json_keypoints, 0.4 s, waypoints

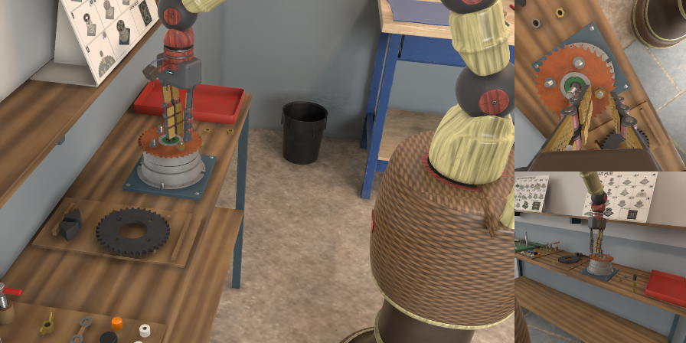R 657 19 146, -1 0 -100, -86 50 1, 28. Base. Camera 373 1166 800, 7 -84 -54, -99 -12 6
{"arm": {"points": [658.1, 18.4, 266.4, 677.7, 6.8, 146.2, 636.7, 30.7, 146.6]}, "base": [0.0, 0.0, 0.000]}

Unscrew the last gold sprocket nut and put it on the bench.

{"arm": {"points": [657.8, 16.9, 244.9, 677.9, 5.8, 124.7, 636.4, 28.8, 125.0]}}
